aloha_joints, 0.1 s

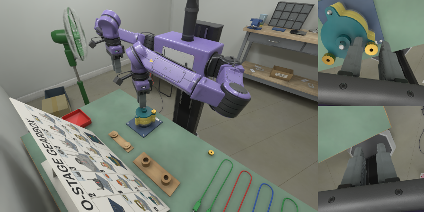R joints 114 58 95 123 -17 -131 -48, 376 -189 152, 0 0 -100, -28 -96 0, 22. L joints 95 27 102 105 -36 -129 -83, 426 38 91, 0 0 -100, -48 -88 0, 29. Torso joints 628. Camera 770 424 501, -59 -49 -64, -66 75 3
[1.658, 0.474, 1.778, 1.841, -0.621, -2.245, -1.449, 0.31, 1.981, 1.015, 1.664, 2.140, -0.303, -2.291, -0.830, 0.23, 0.628]

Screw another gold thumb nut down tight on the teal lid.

[1.793, 0.490, 1.648, 1.837, -0.616, -2.092, -0.948, 0.31, 1.989, 1.014, 1.663, 2.135, -0.293, -2.296, -0.828, 0.23, 0.626]
